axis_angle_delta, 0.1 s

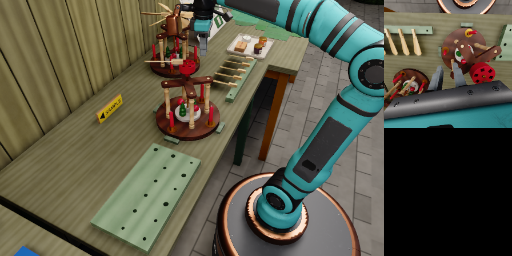R 504 -19 265, -3 -1 -100, -51 86 1, 24. Camera -76 694 742, 49 -54 -68, -75 -67 0

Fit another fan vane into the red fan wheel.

position: -0.9 -5.9 -3.3; rotation: -0.23 0.03 -0.97 3.1
